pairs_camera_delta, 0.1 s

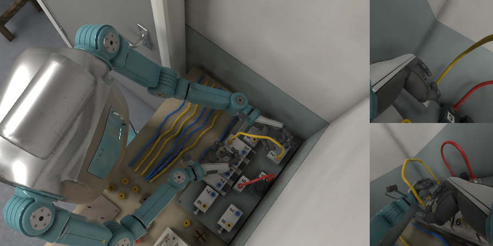R 155 77 1330, 43 -78 46, 90 42 -12, 12, tips 18 28 107, 17 66 108, 7 44 74. L 332 96 1324, 24 97 -5, -97 24 3, 12, tips 17 -28 106, 18 -66 107, 6 -44 74. Base. Camera 1406, -1 -26 -97

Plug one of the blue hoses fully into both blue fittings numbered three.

R: position x=-1 y=+3 z=-2 rotation rx=+0.1 ry=+0.0 rz=-0.1 grip=+1 thumb thumb_x=+0 thumb_y=+0 thumb_z=+0 index index_x=+0 index_y=+0 index_z=+0 middle middle_x=+0 middle_y=+0 middle_z=+0 | L: position x=-1 y=-4 z=+0 rotation rx=+0.0 ry=+0.8 rz=-0.7 grip=-1 thumb thumb_x=+0 thumb_y=+0 thumb_z=+0 index index_x=+0 index_y=+0 index_z=+0 middle middle_x=+0 middle_y=+0 middle_z=+0 | base forward=+0 left=+0 turn_left=+0.0
